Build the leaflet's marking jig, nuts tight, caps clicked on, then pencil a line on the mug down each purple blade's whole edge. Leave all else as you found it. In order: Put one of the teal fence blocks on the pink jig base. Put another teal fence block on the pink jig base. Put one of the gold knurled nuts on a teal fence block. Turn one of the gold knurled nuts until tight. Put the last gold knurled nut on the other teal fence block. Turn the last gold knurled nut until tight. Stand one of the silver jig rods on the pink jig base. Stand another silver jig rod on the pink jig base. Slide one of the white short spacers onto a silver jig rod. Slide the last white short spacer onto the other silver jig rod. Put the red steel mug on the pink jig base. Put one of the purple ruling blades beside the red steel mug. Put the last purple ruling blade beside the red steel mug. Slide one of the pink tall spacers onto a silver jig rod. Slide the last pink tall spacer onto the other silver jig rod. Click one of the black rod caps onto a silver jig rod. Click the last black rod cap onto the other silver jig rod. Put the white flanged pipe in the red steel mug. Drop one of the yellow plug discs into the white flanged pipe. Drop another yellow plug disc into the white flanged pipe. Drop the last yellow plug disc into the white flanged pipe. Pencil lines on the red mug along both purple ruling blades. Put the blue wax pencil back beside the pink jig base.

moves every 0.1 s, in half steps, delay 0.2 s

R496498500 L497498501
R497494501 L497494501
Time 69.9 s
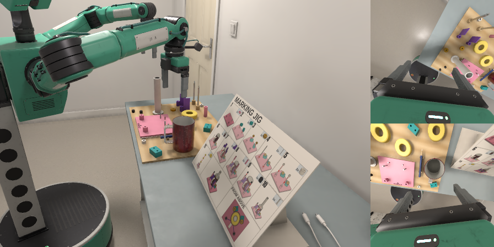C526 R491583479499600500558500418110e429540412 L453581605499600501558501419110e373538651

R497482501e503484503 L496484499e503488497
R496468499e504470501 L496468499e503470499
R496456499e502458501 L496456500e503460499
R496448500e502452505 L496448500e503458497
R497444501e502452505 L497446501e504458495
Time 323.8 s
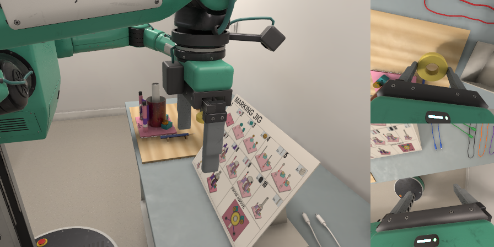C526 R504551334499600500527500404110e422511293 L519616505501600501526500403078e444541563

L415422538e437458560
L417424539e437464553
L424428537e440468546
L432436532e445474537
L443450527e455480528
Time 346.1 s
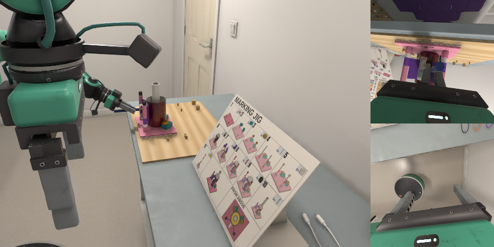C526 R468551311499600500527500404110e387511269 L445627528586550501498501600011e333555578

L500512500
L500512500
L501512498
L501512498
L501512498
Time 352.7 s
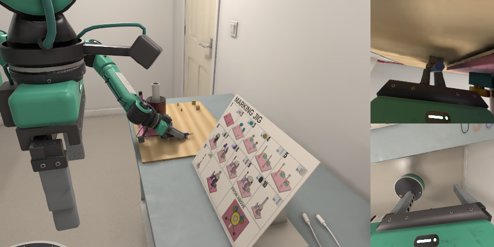C526 R468552311499600500527500404110e387511269 L499642500579558521474500597017e399565548

hold
L497484501
L497460501
L497432501
L496410499
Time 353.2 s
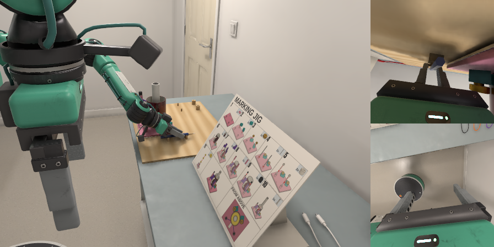C526 R468552311499600500527500404110e387511269 L499638500579558521474500597025e398563548

L500406496500500500535e500444506
L508418490e508448497
L514442486
L515464484
L511478489
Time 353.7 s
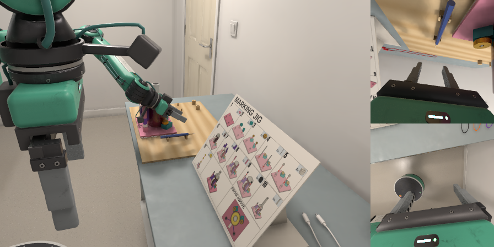C526 R468552311499600500527500404110e386511269 L501617498579558521474499597060e398550550

hold
hold
hold
hold
hold
hold
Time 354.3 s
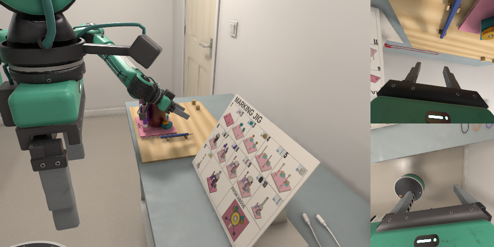C526 R468552311499600500527500404110e386511269 L502614497579558522474499597060e400548548

L498500499
hold
L497498501
hold
hold
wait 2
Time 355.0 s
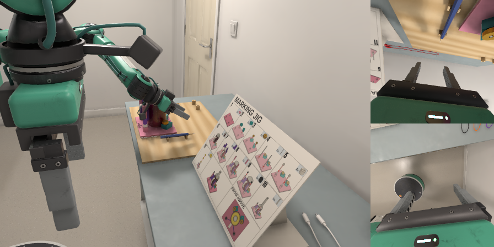C526 R468552311499600500527500404110e386511269 L502614496579558521474499597060e400548548

hold
hold
hold
hold
hold
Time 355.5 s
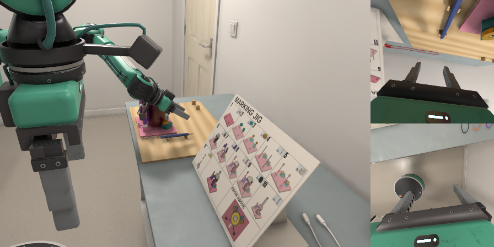C526 R468552311499600500527500404110e386511269 L502614496579558521474499597060e400548548

done
